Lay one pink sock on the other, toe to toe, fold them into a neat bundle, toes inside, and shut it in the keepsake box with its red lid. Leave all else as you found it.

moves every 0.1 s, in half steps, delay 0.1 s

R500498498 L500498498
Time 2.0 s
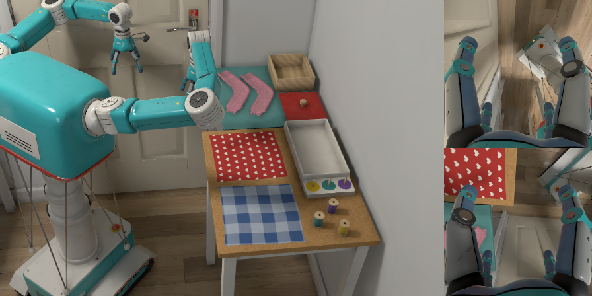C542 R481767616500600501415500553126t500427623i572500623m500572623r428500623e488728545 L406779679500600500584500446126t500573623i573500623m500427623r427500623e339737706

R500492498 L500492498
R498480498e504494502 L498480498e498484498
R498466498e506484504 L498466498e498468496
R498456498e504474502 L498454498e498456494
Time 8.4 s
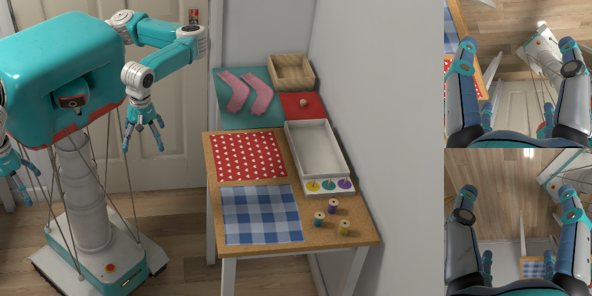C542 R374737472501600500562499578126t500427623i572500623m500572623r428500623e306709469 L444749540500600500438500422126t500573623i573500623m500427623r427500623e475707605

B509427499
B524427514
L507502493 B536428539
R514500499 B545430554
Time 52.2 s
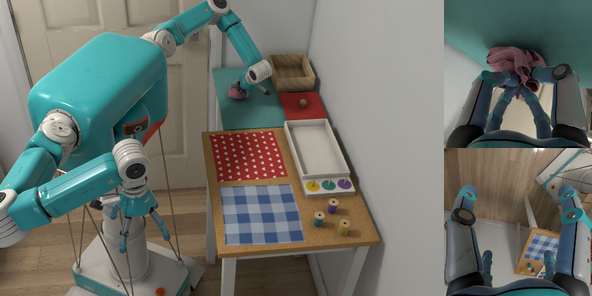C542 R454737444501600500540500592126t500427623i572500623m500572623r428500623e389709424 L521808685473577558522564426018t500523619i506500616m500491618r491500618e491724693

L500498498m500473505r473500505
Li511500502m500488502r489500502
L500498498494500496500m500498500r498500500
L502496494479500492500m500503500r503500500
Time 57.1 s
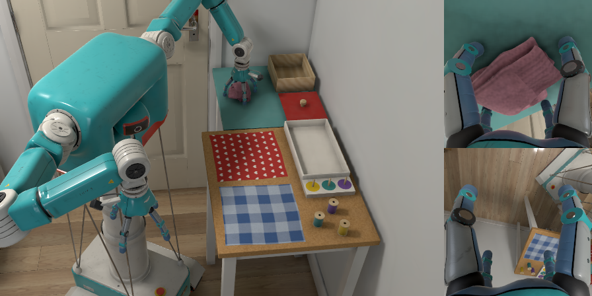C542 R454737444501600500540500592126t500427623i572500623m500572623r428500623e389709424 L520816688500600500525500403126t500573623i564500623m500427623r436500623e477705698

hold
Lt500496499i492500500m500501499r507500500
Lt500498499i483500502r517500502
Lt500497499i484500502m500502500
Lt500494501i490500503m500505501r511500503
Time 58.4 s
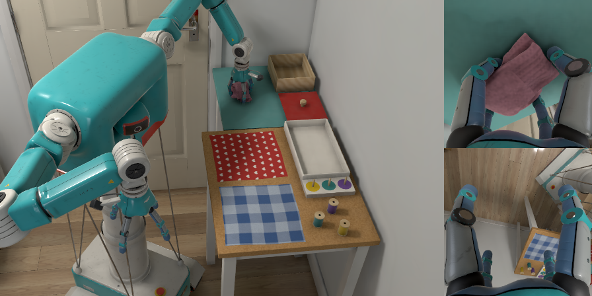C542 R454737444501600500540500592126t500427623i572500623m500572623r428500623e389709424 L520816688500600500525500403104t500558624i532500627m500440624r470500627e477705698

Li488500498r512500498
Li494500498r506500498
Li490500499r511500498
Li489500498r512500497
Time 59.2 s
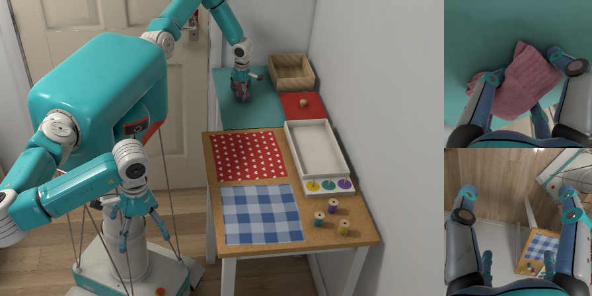C542 R454737444501600500540500592126t500427623i572500623m500572623r428500623e389709424 L520816688500600500525500403103t500558623i513500625m500441624r489500624e477705698

hold
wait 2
L500480500
L500460502
L500450502
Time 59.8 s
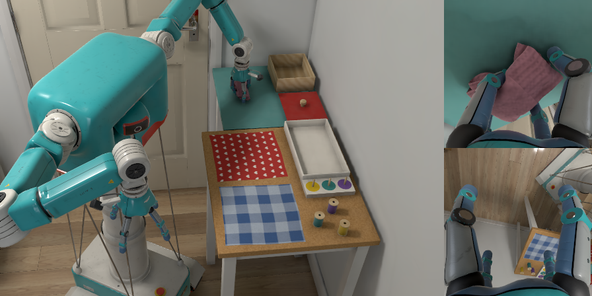C542 R454737444501600500540500592126t500427623i572500623m500572623r428500623e389709424 L520814688500600500525500403103t500558623i511500625m500441624r490500624e475702697

L502448506
L509442517
L514434527
L517432535
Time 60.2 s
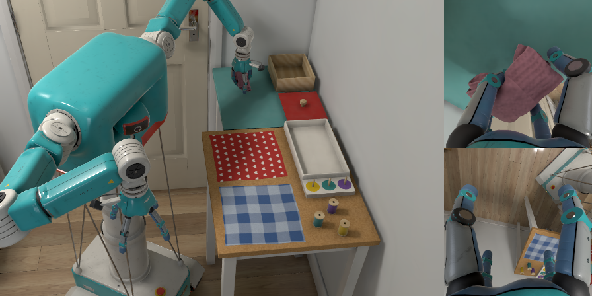C542 R454737444501600500540500592126t500427623i572500623m500572623r428500623e389709424 L521802690500600500525500403103t500558623i511500625m500441624r490500624e471694696

L517436537
L512452529
L507468517
L505482510
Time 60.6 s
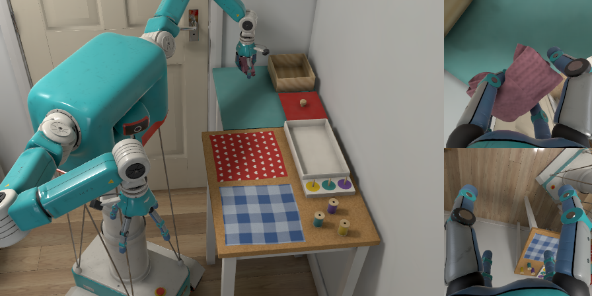C542 R454737444501600500540500592126t500427623i572500623m500572623r428500623e389709424 L524791697500600500525500403103t500558623i511500625m500441624r490500624e468690695

hold
hold
hold
B504500500
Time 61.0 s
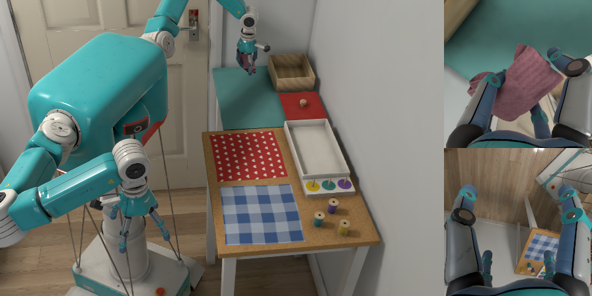C542 R454737444501600500540500592126t500427623i572500623m500572623r428500623e389709424 L525789698500600500525500403103t500558623i511500625m500441624r490500624e468690695

B514500500
B528500500
B541500500
L506500498500500502500 B550500500
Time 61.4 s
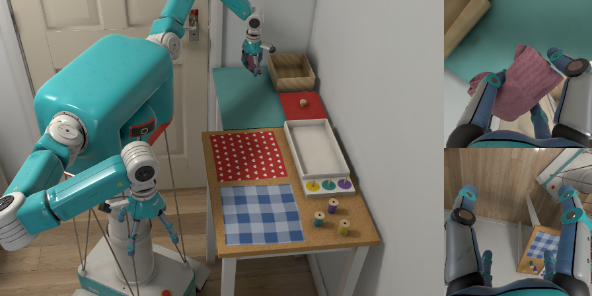C542 R465737440501600500540500592126t500427623i572500623m500572623r428500623e400709419 L535789693500600500525500403103t500558623i511500625m500441624r490500624e479690690

B555500500
B555500500
B549500500
L498496500 B539500500
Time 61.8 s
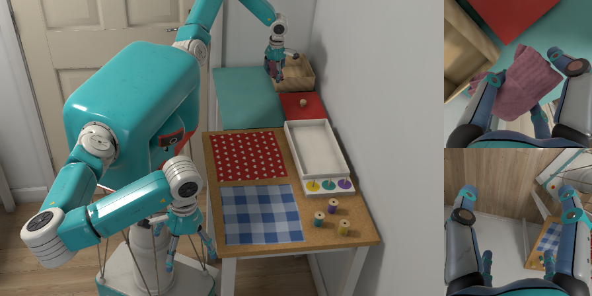C542 R484738431501600500540500592126t500427623i572500623m500572623r428500623e416709412 L554790685500600500525500403103t500558623i511500625m500441624r490500624e495691683

B526500500
hold
hold
hold
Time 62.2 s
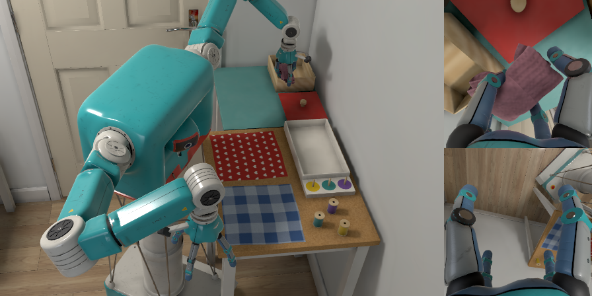C542 R492738428501600500540500592126t500427623i572500623m500572623r428500623e426709407 L562789681500600500525500403103t500558623i511500625m500441624r490500624e505690679

hold
hold
hold
hold
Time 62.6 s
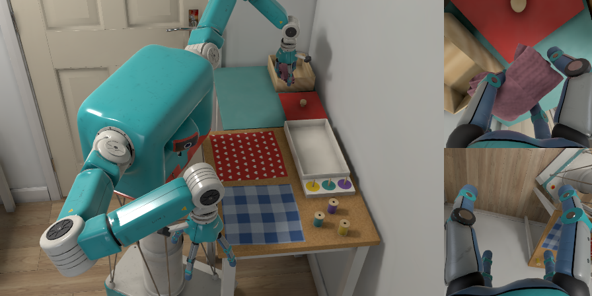C542 R492737428501600500540500592126t500427623i572500623m500572623r428500623e427709407 L563789681500600500525500403103t500558623i511500625m500441624r490500624e506690679

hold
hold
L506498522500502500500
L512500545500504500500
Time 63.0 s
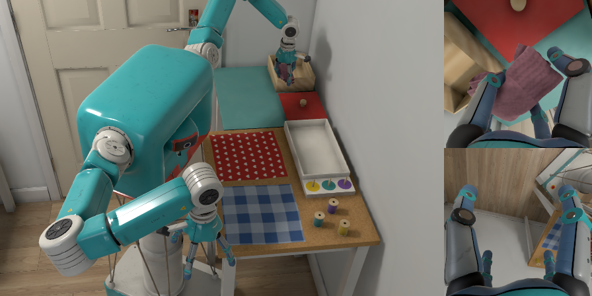C542 R492737428501600500540500592126t500427623i572500623m500572623r428500623e426709407 L562789682500600500525500403103t500558623i511500625m500441624r490500624e505690679

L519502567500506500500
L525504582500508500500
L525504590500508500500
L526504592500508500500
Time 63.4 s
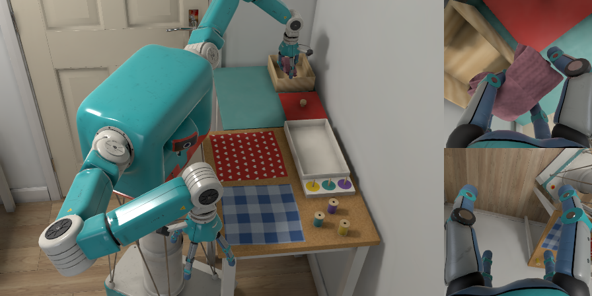C542 R492737428501600500540500592126t500427623i572500623m500572623r428500623e426709407 L568790700500600500520500402103t500558623i511500625m500441624r490500624e510698681

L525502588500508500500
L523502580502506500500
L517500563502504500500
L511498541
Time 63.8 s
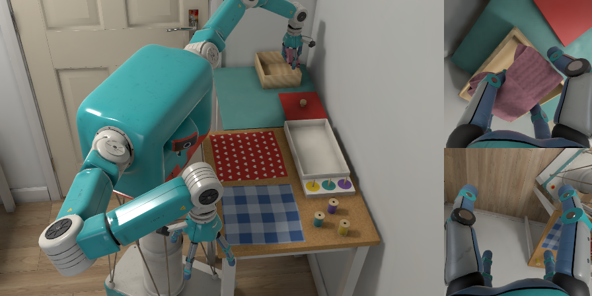C542 R492737428501600500540500592126t500427623i572500623m500572623r428500623e426709407 L573792716500600500515500401103t500558623i511500625m500441624r490500624e516707681

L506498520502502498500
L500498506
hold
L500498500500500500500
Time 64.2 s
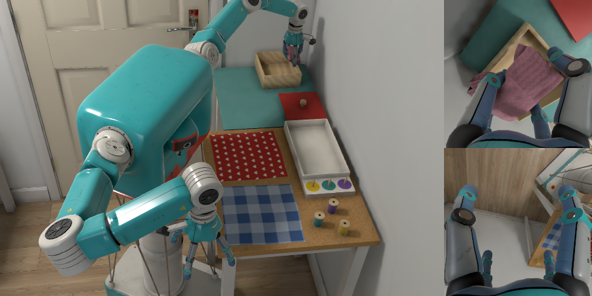C542 R492737428501600500540500592126t500427623i572500623m500572623r428500623e426709407 L574792720500600500514500401103t500558623i511500625m500441624r490500624e518711681

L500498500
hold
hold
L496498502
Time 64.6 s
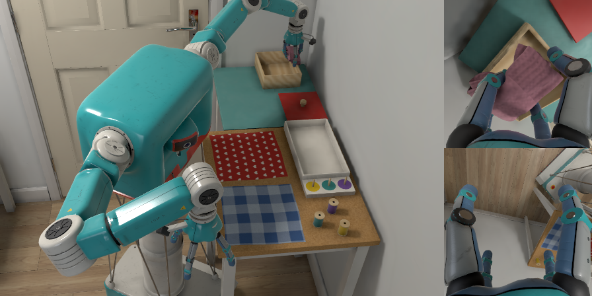C542 R492737428501600500540500592126t500427623i572500623m500572623r428500623e426709407 L574792719500600500514500401103t500558623i511500625m500441624r490500624e518711681

L481498510
L461500519500498500500
L444506527
L440516529500498500500
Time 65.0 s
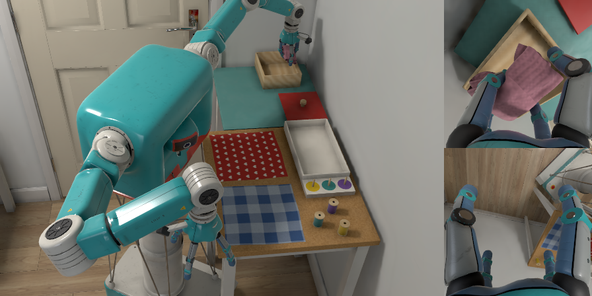C542 R492737428501600500540500592126t500427623i572500623m500572623r428500623e426709407 L566793723500600500515500401103t500558623i511500625m500441624r490500624e515708682

L459534519500498500500
L483552507
L496560500
L498556500
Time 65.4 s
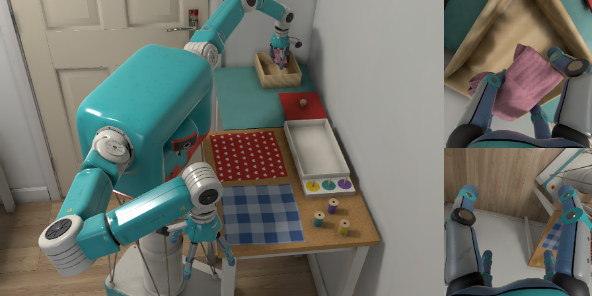C542 R492737428501600500540500592126t500427623i572500623m500572623r428500623e426709407 L561803725500600500516500401103t500558623i511500625m500441624r490500624e516712683

L498546502
L500540500
L500534500
L498530500
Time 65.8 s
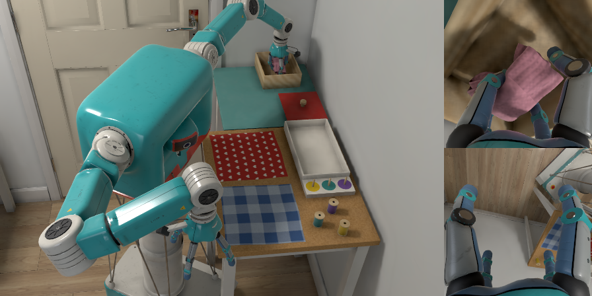C542 R492737428501600500540500592126t500427623i572500623m500572623r428500623e426709407 L561812725500600500516500401103t500558623i511500625m500441624r490500624e517718683

hold
L500502500
hold
hold
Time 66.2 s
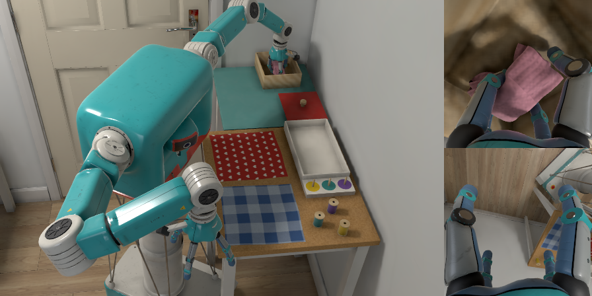C542 R492737428501600500540500592126t500427623i572500623m500572623r428500623e426709407 L561815726500600500516500401103t500558623i511500625m500441624r490500624e518721683

hold
Lt500502500i507500500m500499500r493500500
hold
Li507500500r493500500
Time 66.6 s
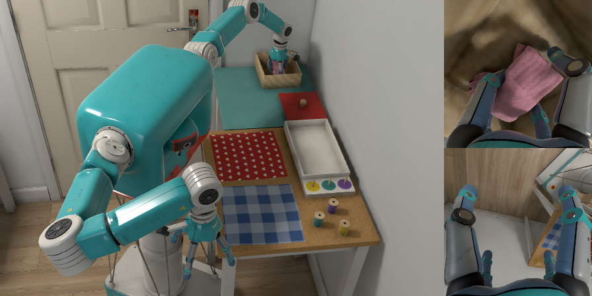C542 R492737428501600500540500592126t500427623i572500623m500572623r428500623e426709407 L561815726500600500516500401104t500558624i513500625m500441624r488500624e518721683

Li507500500r493500500
Li507500499r492500500
Li507500499r491500500
Li509500500r490500501
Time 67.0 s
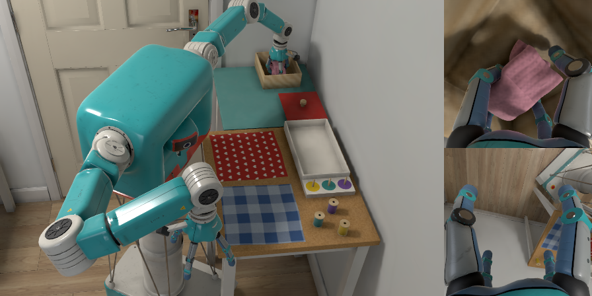C542 R492737428501600500540500592126t500427623i572500623m500572623r428500623e426709407 L561815726500600500516500401105t500559624i522500624m500441624r478500624e518721683

Li510500501r489500501
Li511500501r489500501
Li511500500r489500500
Li511500500r489500500
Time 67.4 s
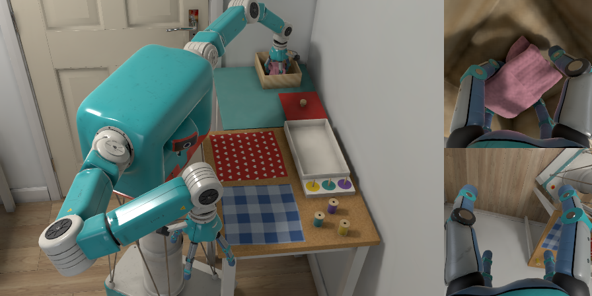C542 R492737428501600500540500592126t500427623i572500623m500572623r428500623e426709407 L561815726500600500516500401105t500559624i533500625m500441624r466500625e518721683

Li511500499r489500499
Li511500499r489500499
Li510500499r491500499
hold
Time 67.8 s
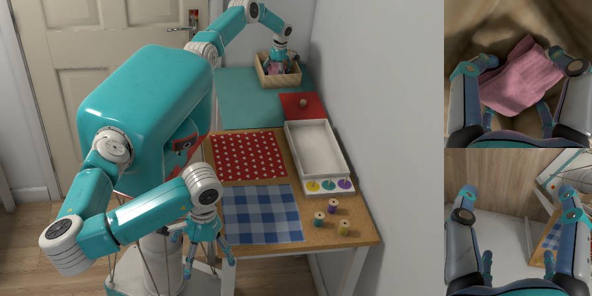C542 R492737428501600500540500592126t500427623i572500623m500572623r428500623e426709407 L561815726500600500516500401105t500559624i544500624m500441624r455500624e518721683

L500492500
L500474500
L500456500
L498442500
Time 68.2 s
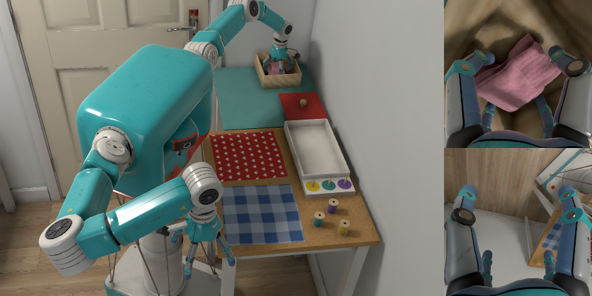C542 R492737428501600500540500592126t500427623i572500623m500572623r428500623e426709407 L561810726500600500516500401105t500559624i549500623m500441624r451500624e517717683

L498436500
L500434500
L500440500
L498452500
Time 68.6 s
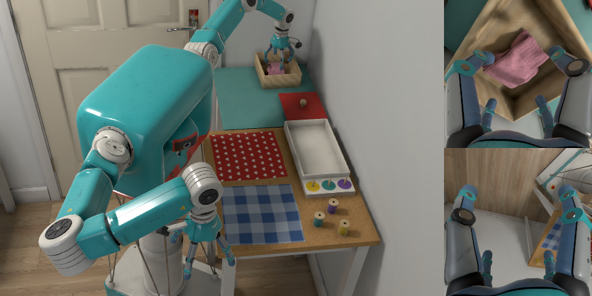C542 R492737428501600500540500592126t500427623i572500623m500572623r428500623e426709407 L561797726500600500516500401105t500559624i549500623m500441624r451500624e514708682

L498466500
L500482500
hold
L500498500
